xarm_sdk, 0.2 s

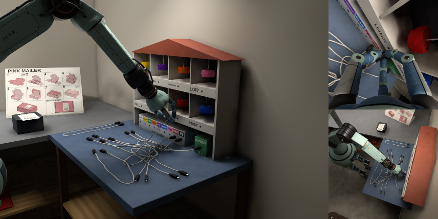R 705 -56 130, 68 2 -73, 39 -85 35, 10, tips 0 -13 146, 11 6 146, -11 7 146. Base. Camera -17 -975 454, 58 78 -24, 80 -59 1
arm.set_servo_cartesian([704.7, -55.8, 129.8, 154.7, -35.8, 40.3])
arm.set_gripper_position(61)
arm.move_thumb(0.0, -13.0, 146.4)
arm.move_index(11.3, 6.3, 146.3)
arm.move_middle(-11.4, 6.8, 146.4)
base.move(0.0, 0.0, 0.0)

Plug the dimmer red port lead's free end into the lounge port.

arm.set_servo_cartesian([705.5, -54.9, 129.5, 156.5, -34.5, 39.3])
arm.set_gripper_position(0)
arm.move_thumb(0.0, -3.8, 142.2)
arm.move_index(-0.8, -0.1, 139.2)
arm.move_middle(-1.1, -2.1, 140.3)
base.move(0.0, 0.1, 0.0)
